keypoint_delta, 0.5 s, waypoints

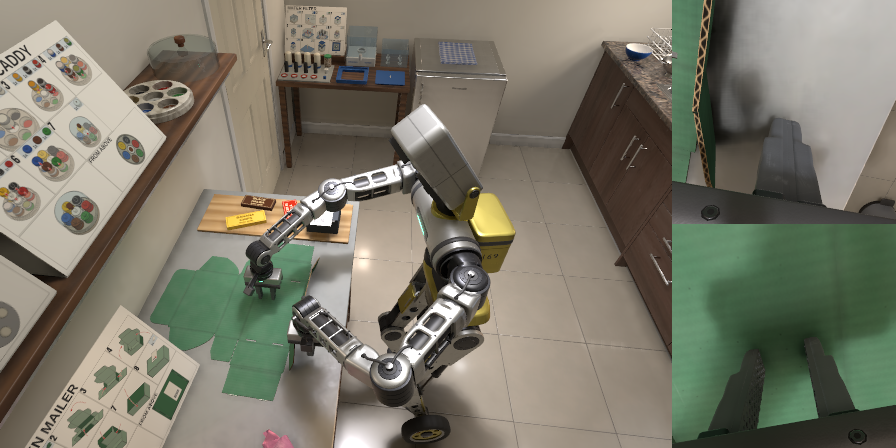R -228 1141 811, 0 100 0, -99 0 12, 32. L -75 1113 597, 0 100 1, 99 0 -12, 0. Base. Camera 1156, 0 71 71, 100 0 0

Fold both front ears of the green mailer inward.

R501511500504501500495501501 L468505484504500499495500500 B500500500
